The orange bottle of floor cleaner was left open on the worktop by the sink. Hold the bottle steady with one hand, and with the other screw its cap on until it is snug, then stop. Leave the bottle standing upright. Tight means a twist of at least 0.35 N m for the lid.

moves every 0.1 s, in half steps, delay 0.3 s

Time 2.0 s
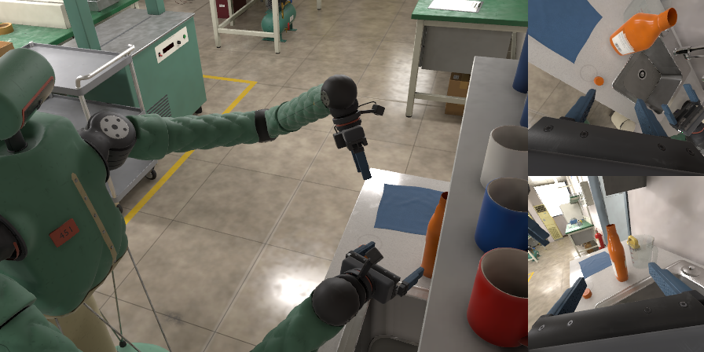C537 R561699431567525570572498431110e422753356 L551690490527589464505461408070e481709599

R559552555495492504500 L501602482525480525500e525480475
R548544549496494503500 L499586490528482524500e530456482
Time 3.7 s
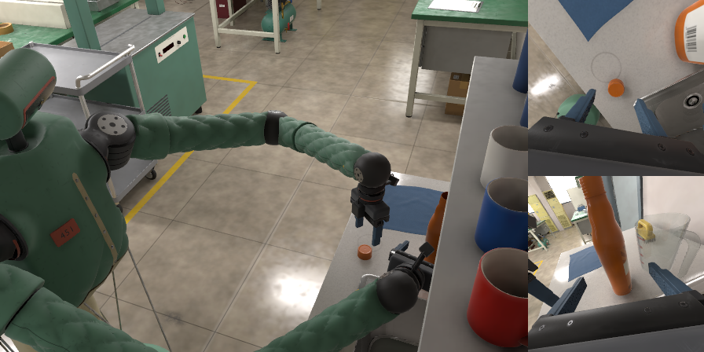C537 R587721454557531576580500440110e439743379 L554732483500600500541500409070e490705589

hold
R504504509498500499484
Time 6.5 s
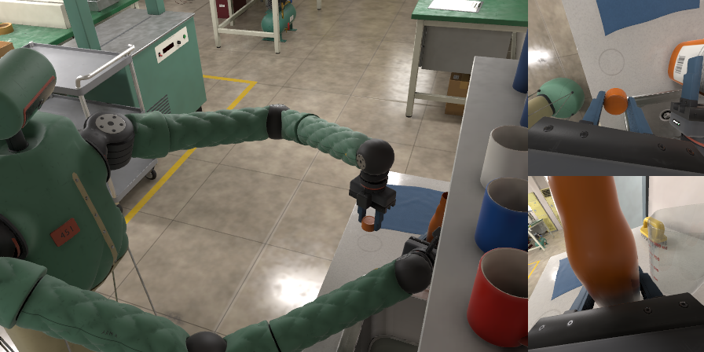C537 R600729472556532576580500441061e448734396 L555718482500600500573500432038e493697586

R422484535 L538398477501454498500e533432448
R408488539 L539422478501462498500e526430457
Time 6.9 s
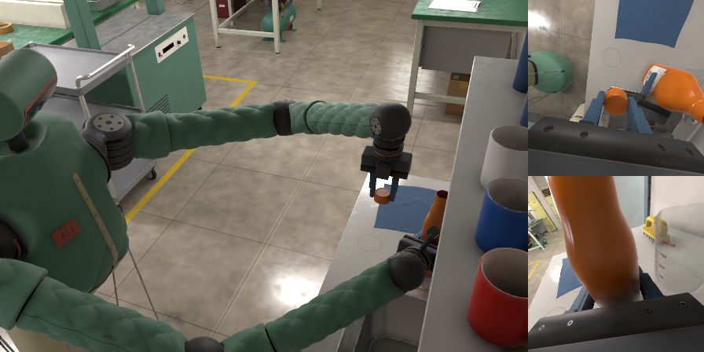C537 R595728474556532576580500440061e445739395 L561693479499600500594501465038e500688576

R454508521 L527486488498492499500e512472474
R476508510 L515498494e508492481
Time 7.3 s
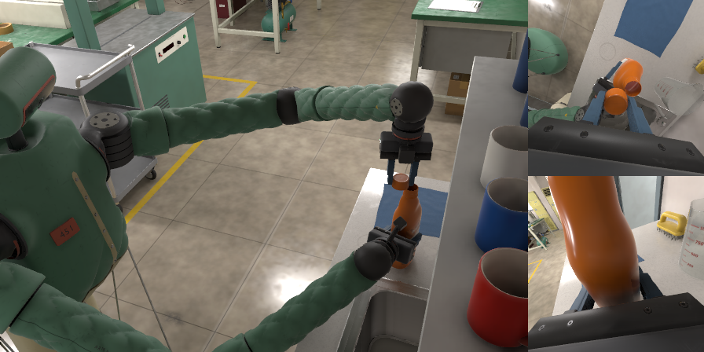C537 R578728482557532576580500440061e437750391 L570681475499600500599501486038e504674570

hold
hold
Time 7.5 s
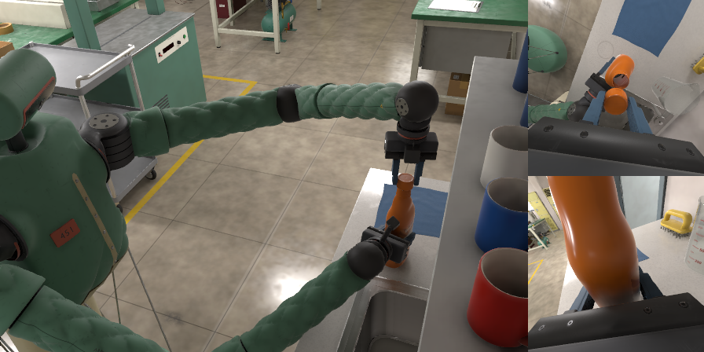C537 R575729483557532576580500440061e435752391 L572681474499600500599501487038e504672569

L497498501e500498496
Re505494507 L497500510497500501500e497494505
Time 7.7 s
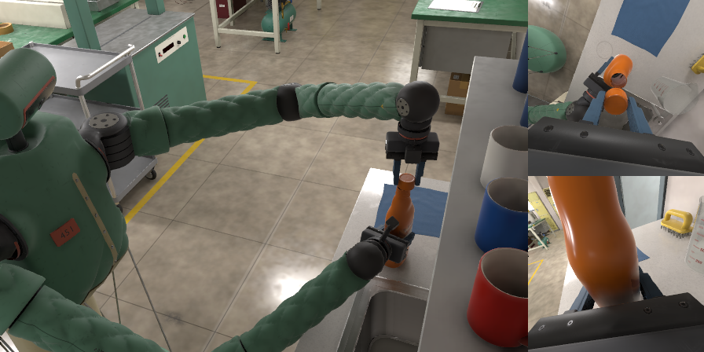C537 R575729483557532576580500440061e435753391 L572681474500600501599500487038e504672570

Re508496507 L498504520e493486517
L499510527e493486521
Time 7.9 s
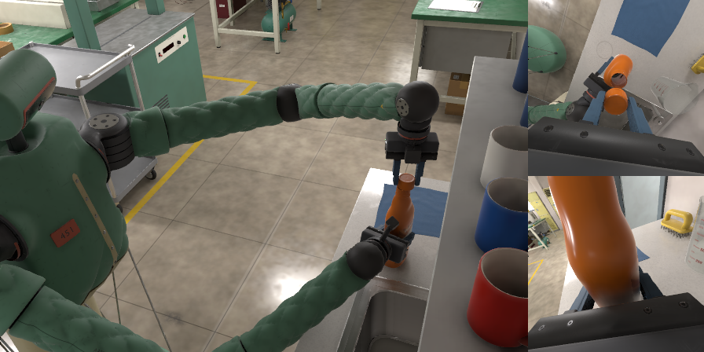C537 R575729483557532576580500440061e435753391 L572681474500600501599500487038e504672569

Re504494509 L501506523e492478519
L499512515e497488510
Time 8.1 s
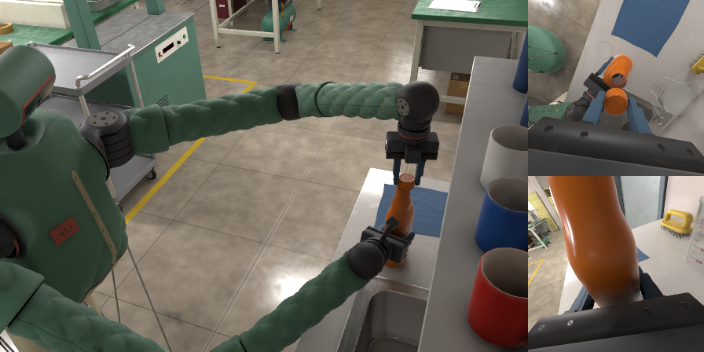C537 R575729483557532576580500441061e435753391 L572682475500600500599500487038e503670573

Re507496508 L496514507e498494504
L497512501e501490498
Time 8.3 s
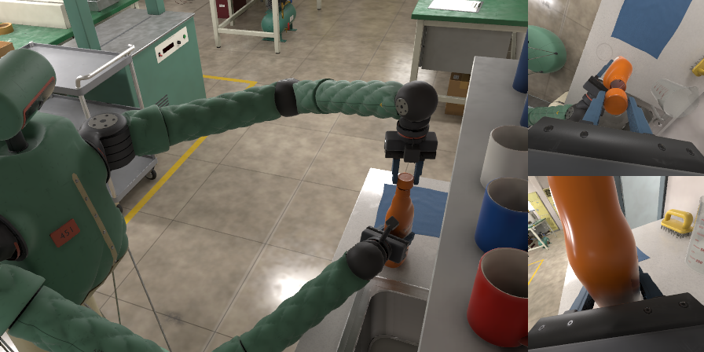C537 R575729483557532576580500441061e435752391 L573683478500600499599500487038e502667576

Re507496508 L496512498e502494496
L498508499e504490493
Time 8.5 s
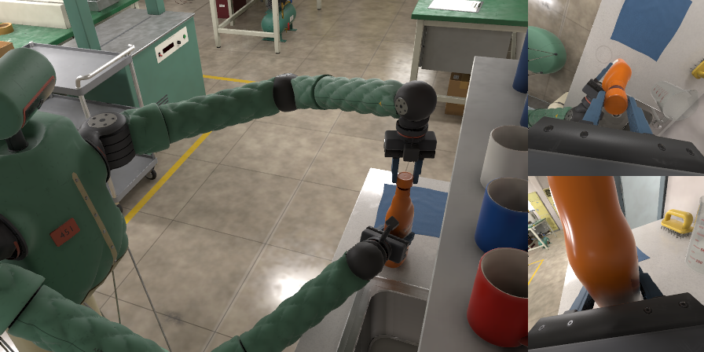C537 R575729483556532576580500441061e435752391 L573684480500600499599500487038e501667577

L496510500e501500494
hold
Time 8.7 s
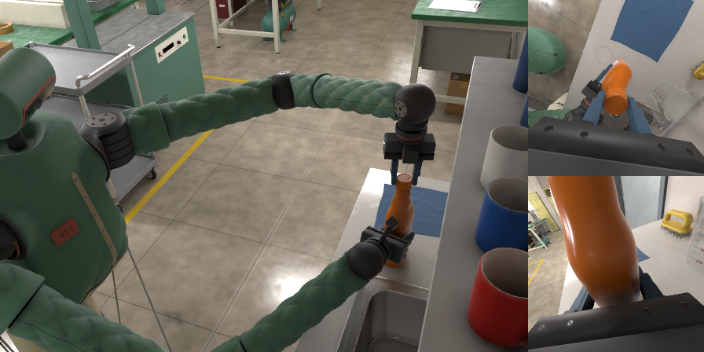C537 R575729483557532576580500441061e435752391 L573686480499600500599500487038e501666578

hold
hold
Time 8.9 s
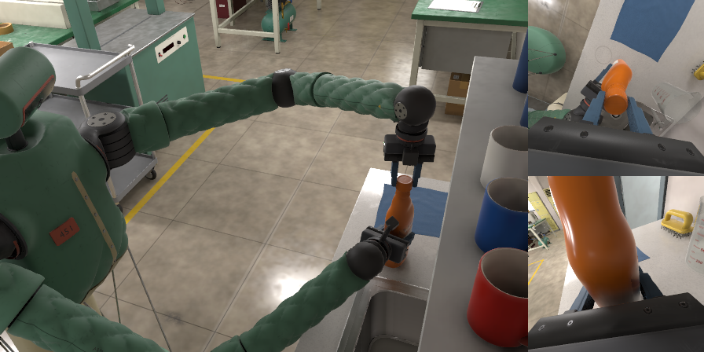C537 R575729483557532576580499441061e435752391 L573687480500600500599500487038e500663579

hold
L497500501
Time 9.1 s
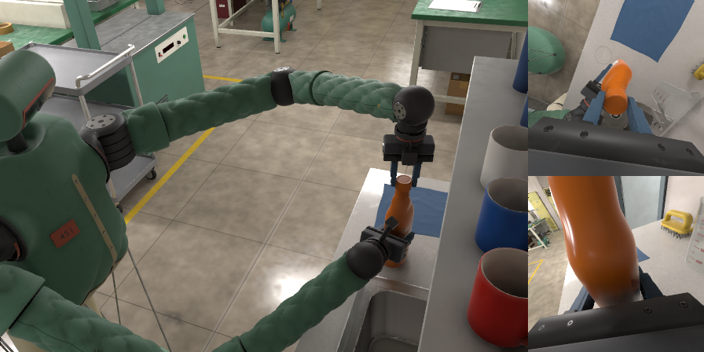C537 R575729483557532576580499441061e436753391 L573687480500600500599500487038e500663579

L498496504
hold
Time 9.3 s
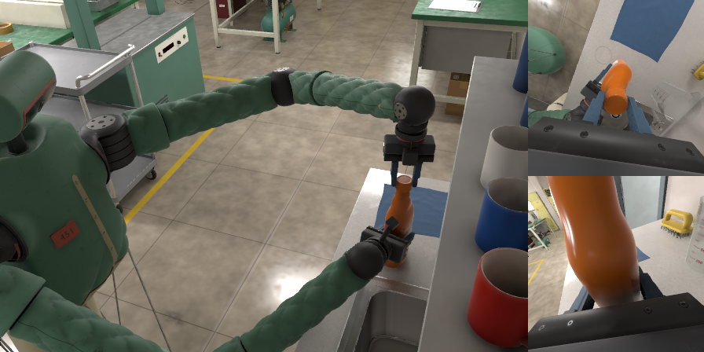C537 R575729483557532576580500441061e436753391 L573687480500600499599500487038e500663579

L497500501
L495502497
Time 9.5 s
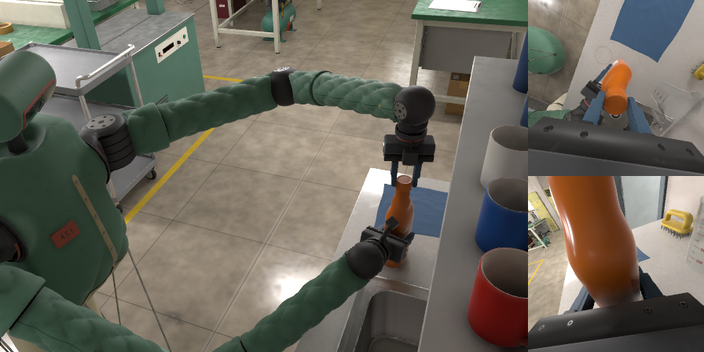C537 R575729483557532576580500441061e436753391 L573687480500600499599500487038e500663579

L495502497
L496500498
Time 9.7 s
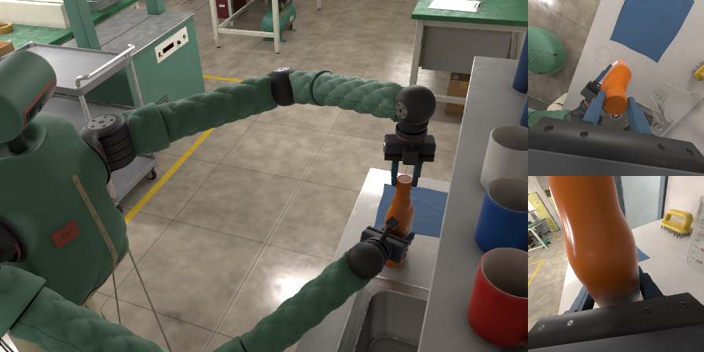C537 R575729483556532576580500441061e436753391 L573687481499600499599500487038e500663579

hold
hold
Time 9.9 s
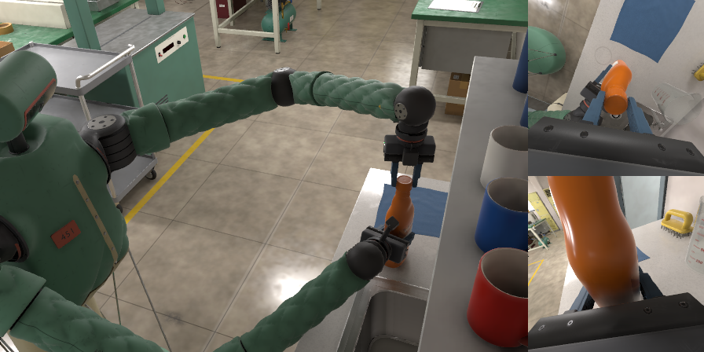C537 R575729483556532576580500441061e436753391 L573688480499600499599500487038e500664579

hold
hold
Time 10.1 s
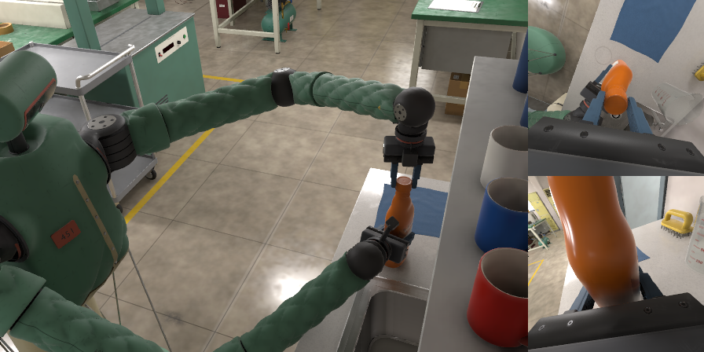C537 R575729483556532576580500441061e436753391 L573688480500600499599500487038e500664579

hold
L496496498
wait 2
L496502498
L496512498
L496520500
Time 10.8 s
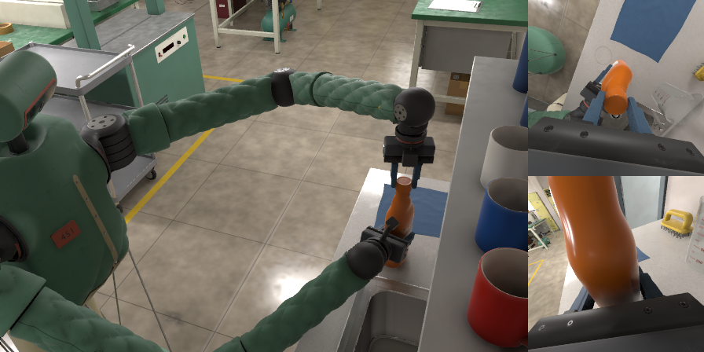C537 R575729483556532576580500441061e436753391 L573688480500600499599500487038e500664579

L496522500
L496518498500516500500
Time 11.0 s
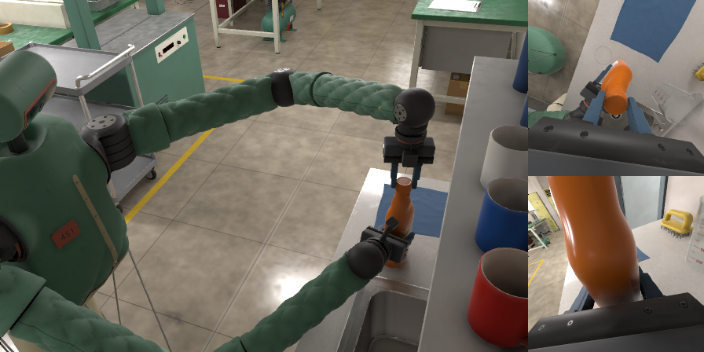C537 R575729483556531576580500441061e436753391 L573689480500600499599500487038e500664579

L496518498500546500500
L496514498500570500500
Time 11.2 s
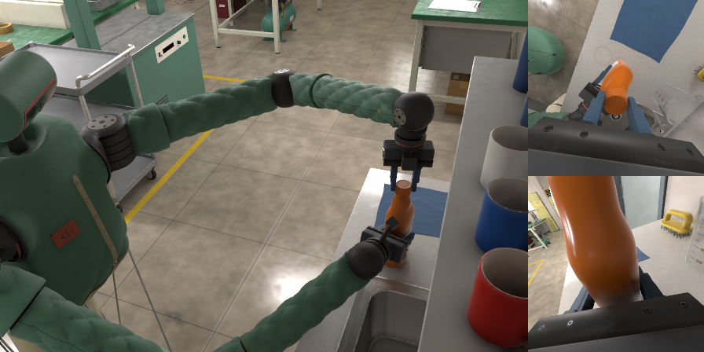C537 R575729483557532576580500441061e436753391 L573691480500600499599500487038e500665580

L496510498500578500500
L496508498500582500500
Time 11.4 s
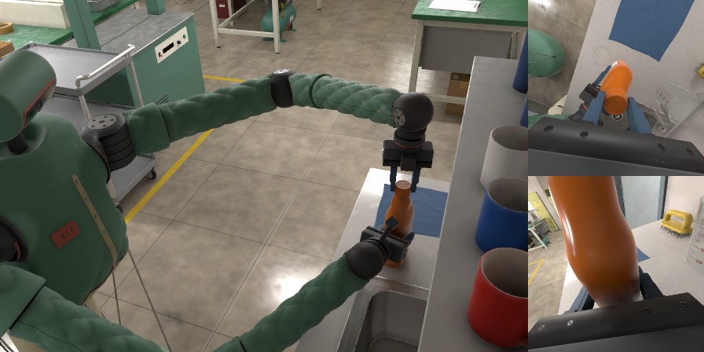C537 R575729483557531576580499440061e436753391 L573691480500600499596500473038e500665580

L495506497500582500500
L495506497500582500500
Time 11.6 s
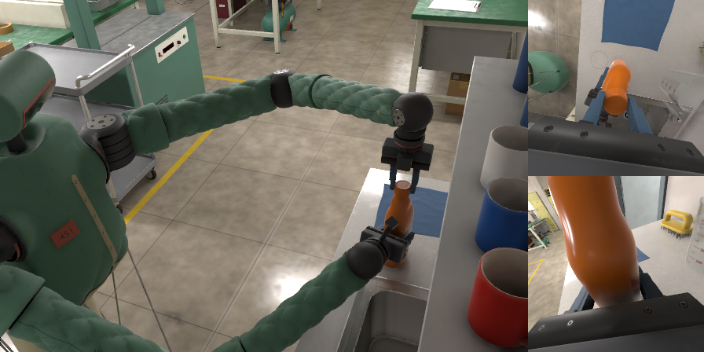C537 R575729483557531576580499440061e436753391 L573691480500600499586500448038e500666580

L495506497500582500500
L494504499500580500500
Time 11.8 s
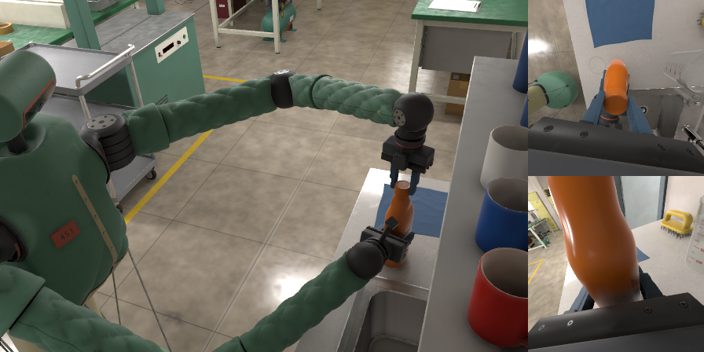C537 R575729483557532576580499440061e436753391 L573691480500600500573500431038e500666579

L494504499500580500500
L494504499500580500500
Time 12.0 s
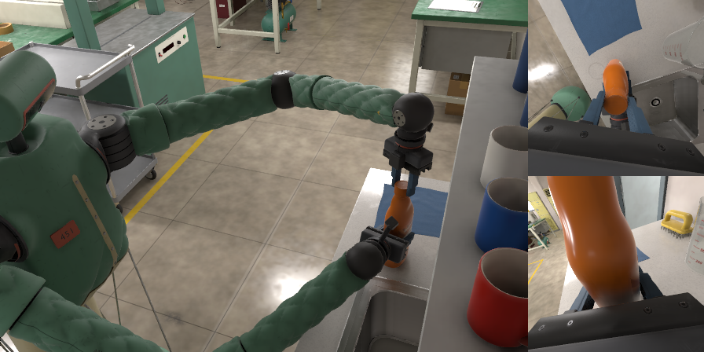C537 R575729483557531576580499440061e436753391 L573691480500600500550500414038e500666579

L494504499500582500500
L494504499499582502500
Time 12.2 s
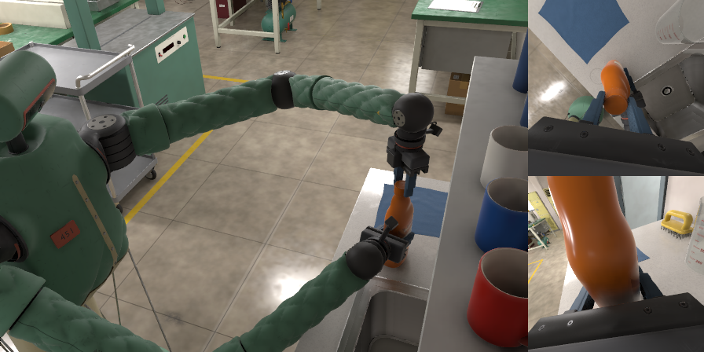C537 R575729483557531576580499440061e436753391 L573691480500600500524500403038e500666579

L496504500499580502500
L496504500499580502500
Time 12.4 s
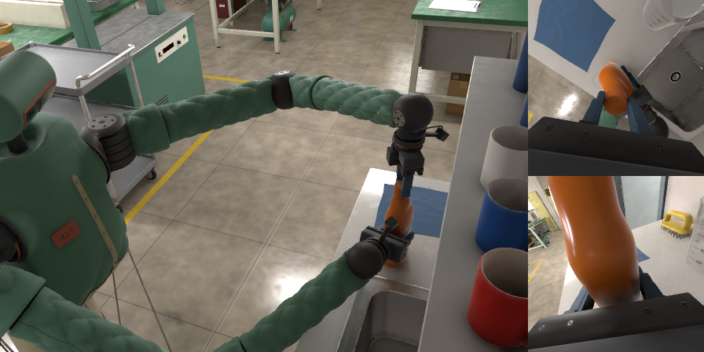C537 R575729483557531576580499441061e436753391 L573691480501600500489500401038e500666579

L496502500499582502500
L493502501499582502500
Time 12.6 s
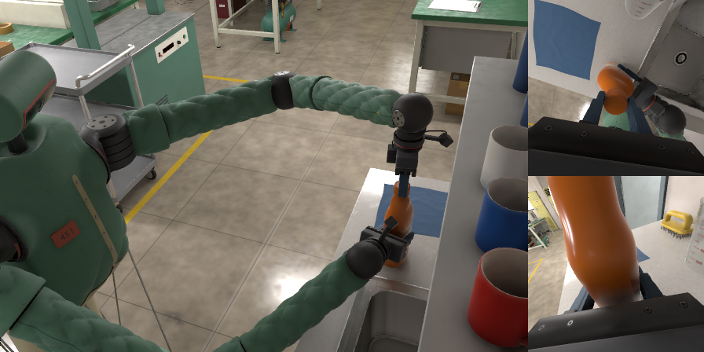C537 R575729483557532576580498441061e436753391 L573691480500600500469500405038e500667579

L495502502499580502500
L495502502499582502500
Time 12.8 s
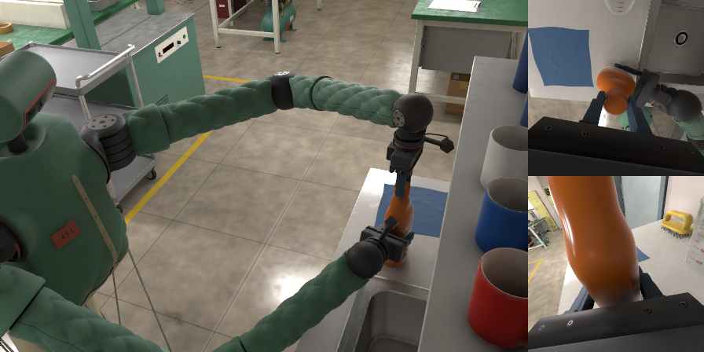C537 R575729483557532576580499441061e436753391 L573691480501600500443500418038e500667579

L496502500499582502500
L496502500499582502500
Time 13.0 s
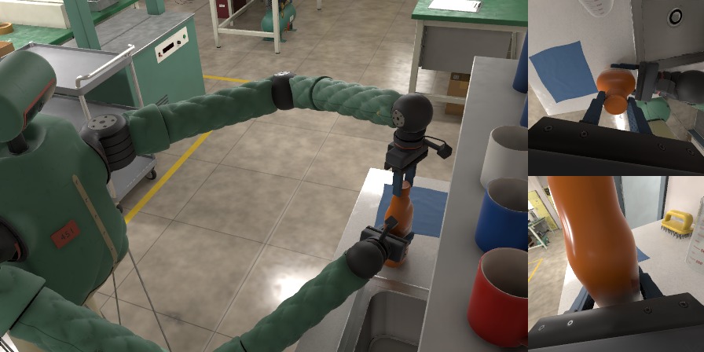C537 R575729483557532576580498441061e436753391 L573692480501600500418501443038e500667579

L496502500501580503500
L495500502501580503500
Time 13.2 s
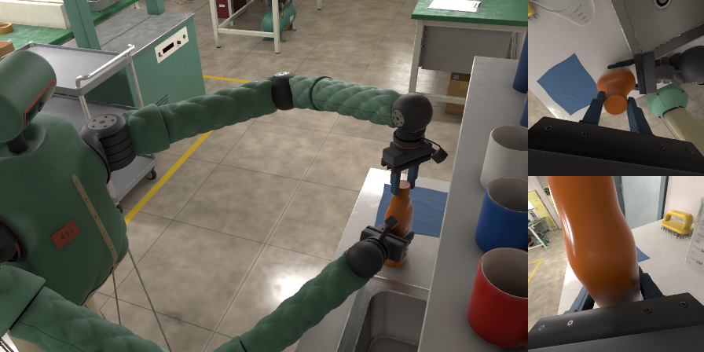C537 R575729483557532576580499441061e436753391 L573692480501600500405501468038e500667579

L495500502499582502500
L496500503499580502500
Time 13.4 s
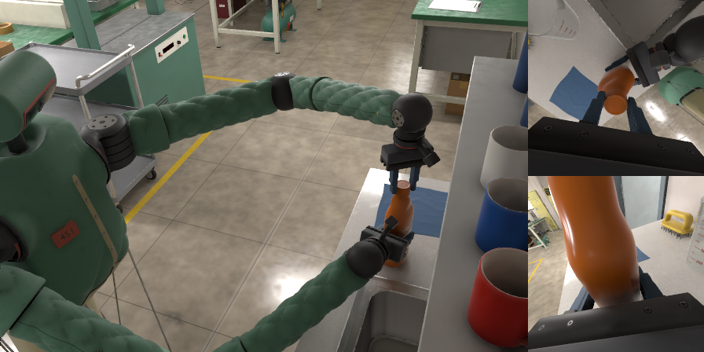C537 R575729483557532576580499441061e436753391 L573692480501600500401501489038e500667579

L496502503501582503500
L497500501501580503500
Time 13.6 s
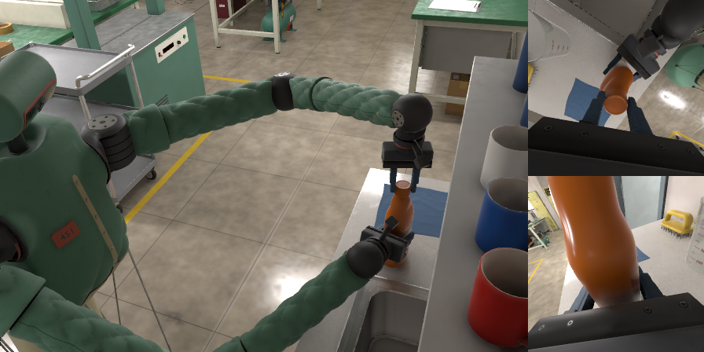C537 R575729483557532576580499441061e436753391 L573692480501600500401501517038e500668579

L497500501502580501500
L497500501502582501500
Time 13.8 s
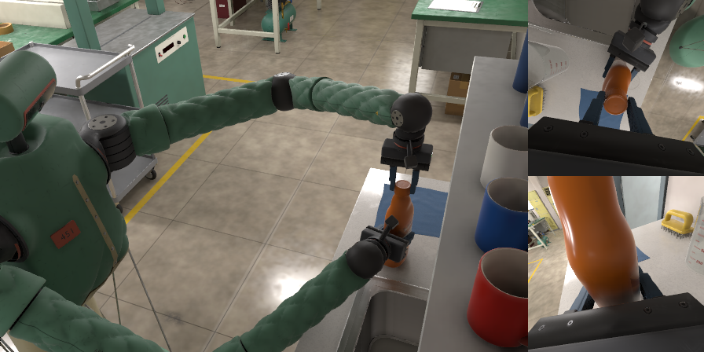C537 R575729483557532576580499441061e436753391 L573692480501600499414501551038e500668580

L497502501502580501500
L497500501502578501500
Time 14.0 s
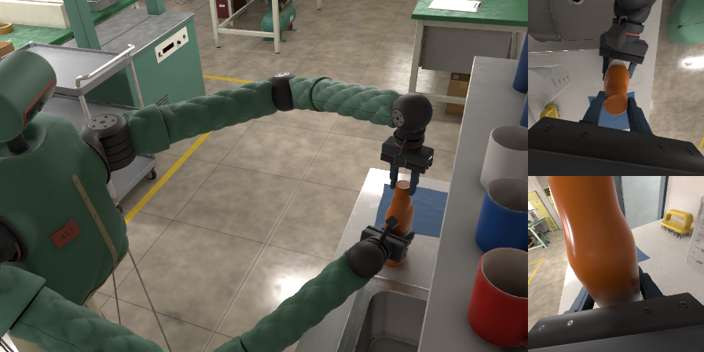C537 R575729483557532576580499440061e436753391 L573692480501600499426501568038e500668580

L497500501502574501500
L497500501502564501500
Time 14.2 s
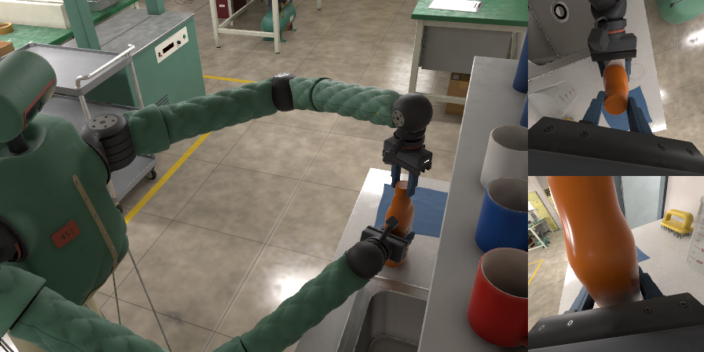C537 R575729483557532576580500440061e436753391 L573692480501600499448501586038e500668580

L497502501502552501500
L497502501502542501500
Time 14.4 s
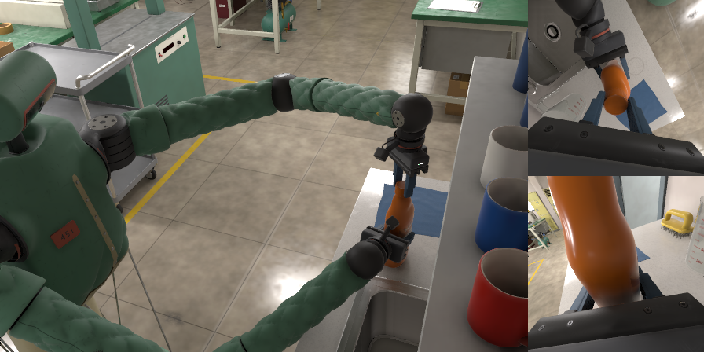C537 R575729483557532576580500440061e436753391 L573692480500600499479501598038e500668579

L497502501502526501500
L497502501502514501500
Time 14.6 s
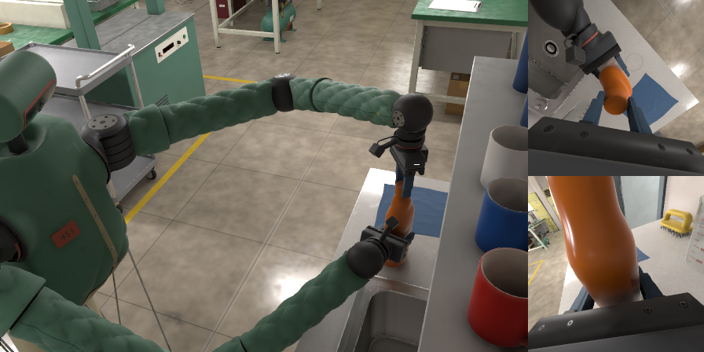C537 R575729483557532576580500440061e436753391 L573692480500600499494501600038e500669579

hold
hold
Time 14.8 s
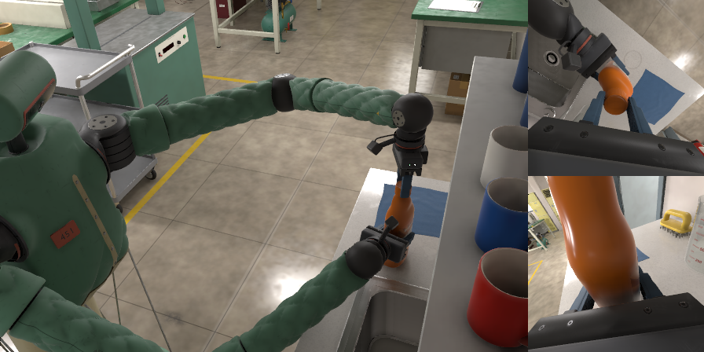C537 R575729483558532575580500439061e436754391 L573692480500600499505501600038e500669579

R496496498500500500500 L498496499500500500500
hold
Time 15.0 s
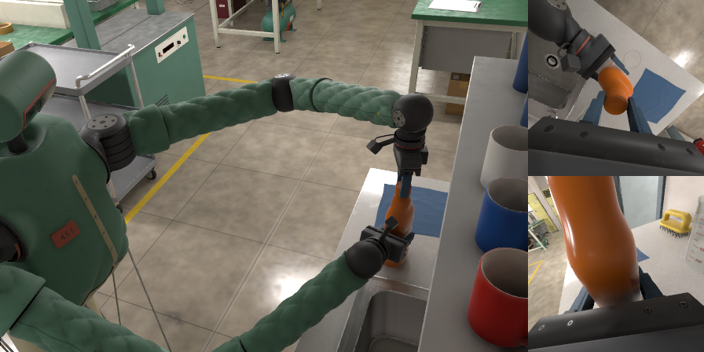C537 R575729483558531575579500439061e435754391 L573692480500600499507501600038e500669579

hold
hold
hold
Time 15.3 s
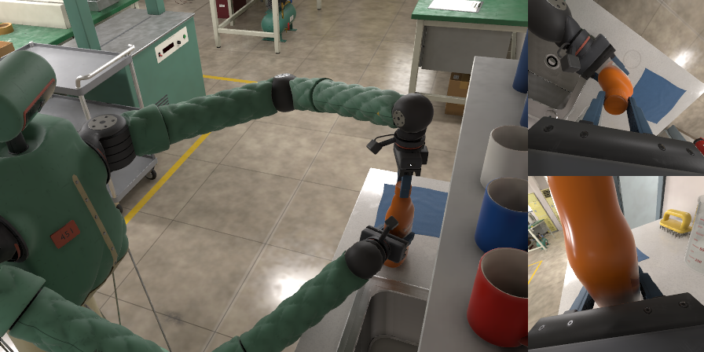C537 R575729483558532575579500439061e435754391 L573692480500600499507501600038e500669579

R496494500500500500500
hold
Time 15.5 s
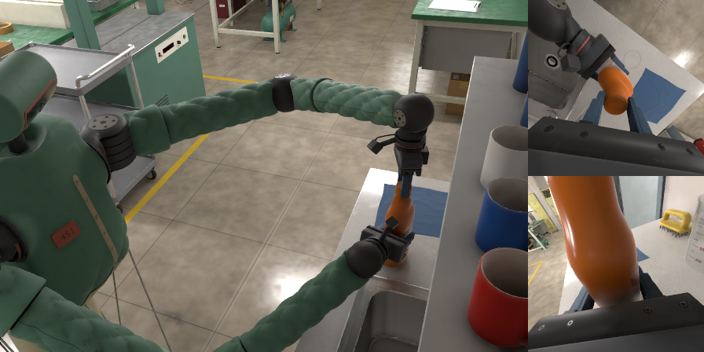C537 R575729483558532575579500439061e435754391 L573692480499600499507501600038e500668579

hold
hold
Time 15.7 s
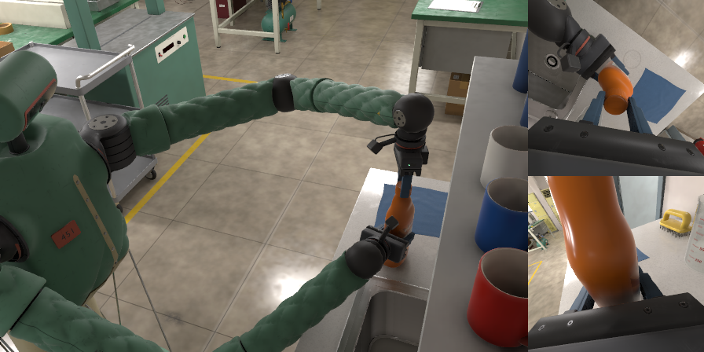C537 R575729483558532575579500439061e435754391 L573692480500600499507501600038e500669579

L496496500
hold
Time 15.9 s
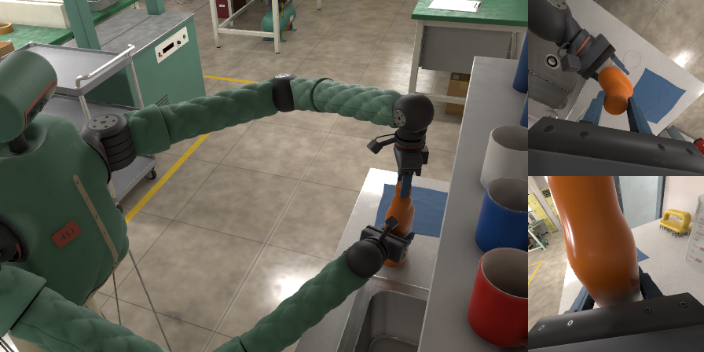C537 R575729483558532575579500439061e435754391 L573692480499600499507501600038e500668579

hold
L496496498
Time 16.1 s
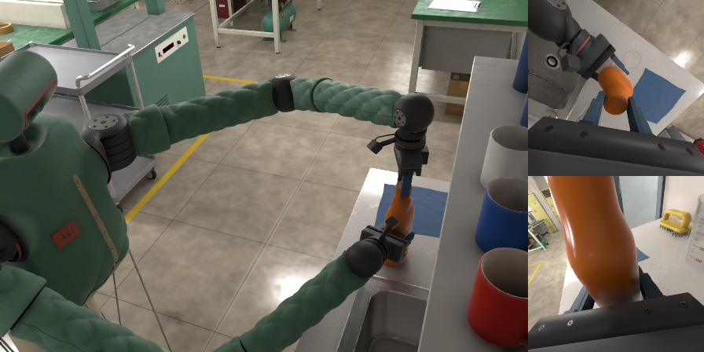C537 R575729483558532575579500439061e435754391 L573692480499600499507501600038e500668579

R496494498500500500540 L496496498500500500527
R496496498500500500540
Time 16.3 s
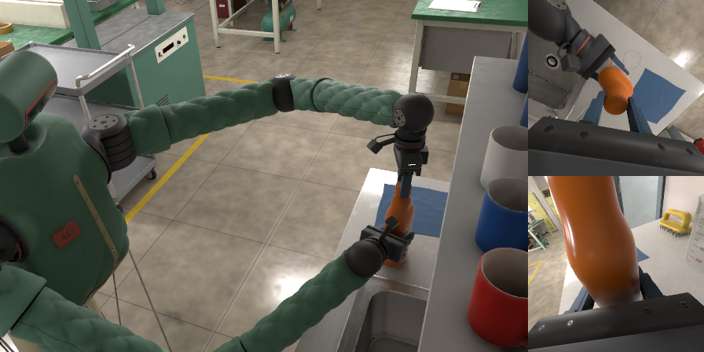C537 R575729483558532575579500439061e435754391 L573692481500600499507501600038e500668579

R496496498500500500540
R496496498500500500540
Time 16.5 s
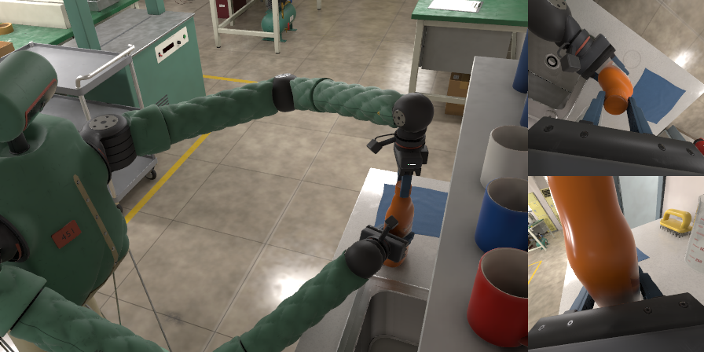C537 R575729483558532575579500439061e435754391 L573692481499600499507501600038e500668579

R498498499500500500522
hold
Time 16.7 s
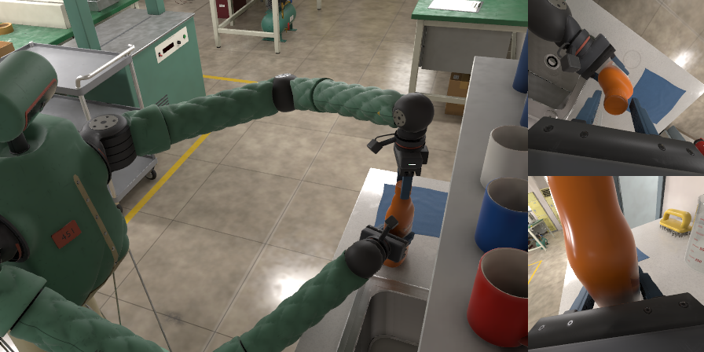C537 R575729483558532575579500439067e435754391 L573692480499600499507501600062e500668579

hold
R494496494 L496494498501502498500
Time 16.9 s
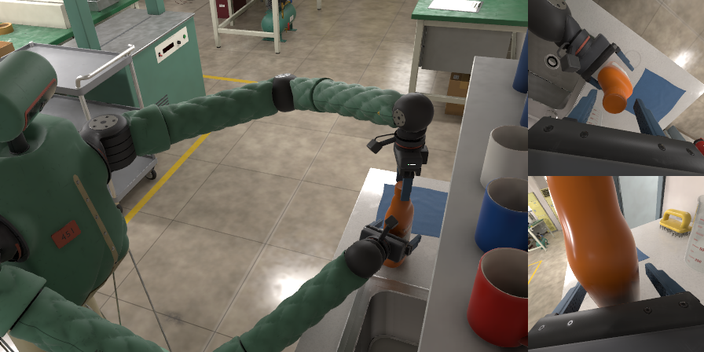C537 R575728483558532575579500439107e435754391 L573692480499600499507501600065e500668579

R489496487501496498500 L498490499503504499500
R479492472 L498476499503502499500e505486487
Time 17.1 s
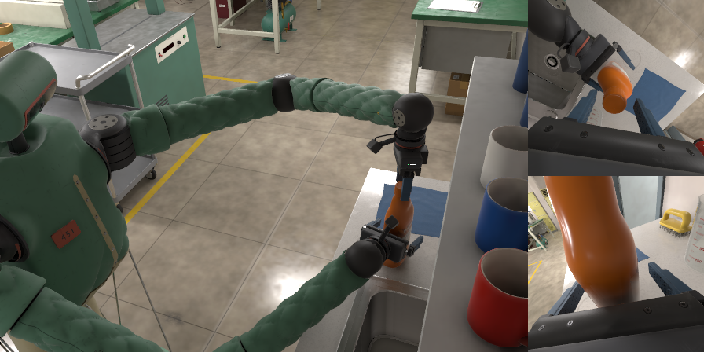C537 R575729483558532575579500439110e436753391 L573692481499600499507501600065e500668579

R470484459501496498500 L496462498502500496500e503468490
R458472443 L494450499500496496500e502464492
